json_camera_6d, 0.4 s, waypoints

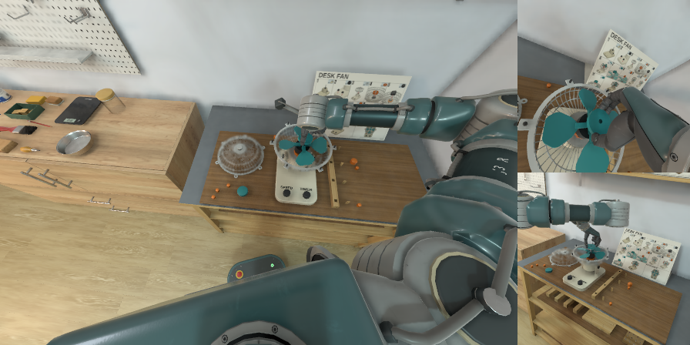R 180 -136 648, 1 49 87, 54 -74 41, 44, tips 15 14 124, 24 73 126, 6 74 125, -10 43 56, -22 42 51. Base. Head -14 60. Camera 724, 0 -49 -87
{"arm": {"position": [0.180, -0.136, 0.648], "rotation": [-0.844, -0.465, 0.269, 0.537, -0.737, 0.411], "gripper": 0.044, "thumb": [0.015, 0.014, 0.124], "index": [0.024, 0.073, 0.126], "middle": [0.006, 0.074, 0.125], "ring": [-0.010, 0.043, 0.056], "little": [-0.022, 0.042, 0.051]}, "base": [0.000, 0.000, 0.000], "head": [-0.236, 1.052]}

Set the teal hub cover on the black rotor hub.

{"arm": {"position": [0.180, -0.132, 0.655], "rotation": [-0.844, -0.465, 0.269, 0.537, -0.737, 0.410], "gripper": 0.030, "thumb": [0.016, 0.033, 0.121], "index": [0.023, 0.062, 0.123], "middle": [0.006, 0.067, 0.123], "ring": [-0.010, 0.042, 0.056], "little": [-0.021, 0.041, 0.051]}, "base": [0.000, 0.000, 0.000], "head": [-0.235, 1.052]}
